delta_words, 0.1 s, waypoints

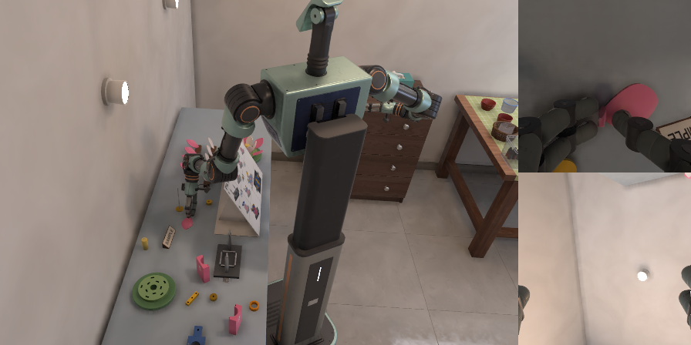R 566 1044 1840, -83 7 55, -55 -2 -83, 126, tips 0 -75 146, 12 74 147, -12 74 147. L -239 1372 1358, -6 89 -46, -11 -46 -88, 11, tips 0 15 145, 12 -14 146, -12 -13 147. Base. Camera 2192, 3 64 77, 100 -5 0

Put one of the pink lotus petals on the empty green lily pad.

R left 1 tipaway 0 L right 0 ccw 1 close 11t500491500i500508500m500508500 B500500500
